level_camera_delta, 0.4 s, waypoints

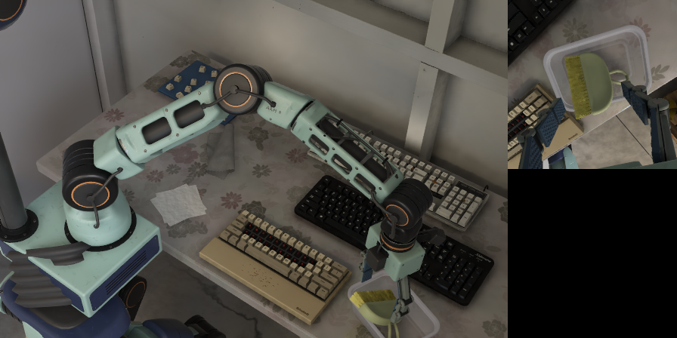R 256 1228 870, -3 100 4, 49 5 -87, 94. Base. Camera 1332, 0 71 70, 100 0 0

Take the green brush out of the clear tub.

R499531500 B500500500
